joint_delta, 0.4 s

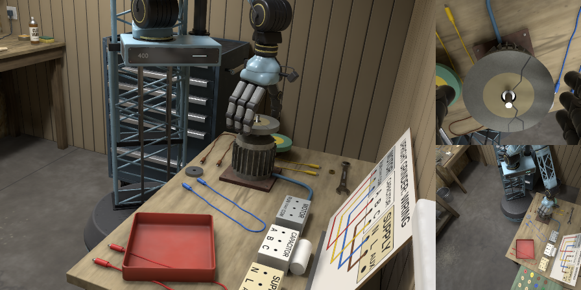R joints -23 32 -4 111 3 37 77, 634 206 185, 0 -1 -100, 51 -86 0, 142, tips 0 -84 176, 30 82 179, 0 81 179, -30 82 179. Torso joints 564. Base. Camera 1642 -234 575, -87 28 -40, 28 96 7

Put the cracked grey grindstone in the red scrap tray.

R500504500502501493499496t500503500i500498500m500498500r500498500 B500500500
